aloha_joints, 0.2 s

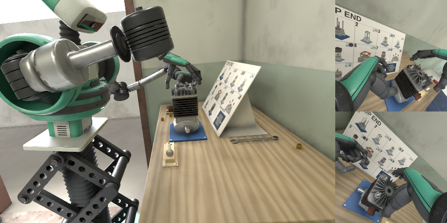R joints 109 9 -86 109 63 -98 96, 418 104 209, 7 -1 -100, 100 1 7, 96, tips 15 -17 120, 21 111 121, 4 111 122, -13 112 119, -27 105 102. L joints 2 51 16 115 106 -64 23, 441 223 172, -14 -87 -47, -99 16 0, 13, tips 18 -27 106, 18 -67 107, 6 -44 74, -10 -40 66, -22 -39 60. Torso joints 248. Base. Camera 374 -680 347, -4 95 -30, 100 1 -9
[0.040, 0.897, 0.271, 2.014, 1.854, -1.117, 0.403, 0.14, 0.018, -0.027, 0.106, 0.018, -0.067, 0.107, 0.006, -0.044, 0.074, -0.010, -0.040, 0.066, -0.022, -0.039, 0.060, 1.911, 0.163, -1.507, 1.906, 1.096, -1.702, 1.681, 1.00, 0.015, -0.017, 0.120, 0.021, 0.111, 0.121, 0.004, 0.111, 0.122, -0.013, 0.112, 0.119, -0.027, 0.105, 0.102, 0.248, 0.000, 0.000, 0.000]

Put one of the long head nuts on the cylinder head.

[0.040, 0.896, 0.269, 2.012, 1.854, -1.117, 0.401, 0.14, 0.018, -0.026, 0.107, 0.018, -0.067, 0.107, 0.006, -0.043, 0.074, -0.010, -0.040, 0.066, -0.021, -0.039, 0.059, 1.943, 0.158, -1.461, 1.880, 1.138, -1.729, 1.647, 1.00, 0.015, -0.017, 0.120, 0.021, 0.111, 0.121, 0.004, 0.111, 0.123, -0.013, 0.112, 0.119, -0.028, 0.108, 0.099, 0.249, 0.000, 0.000, 0.000]
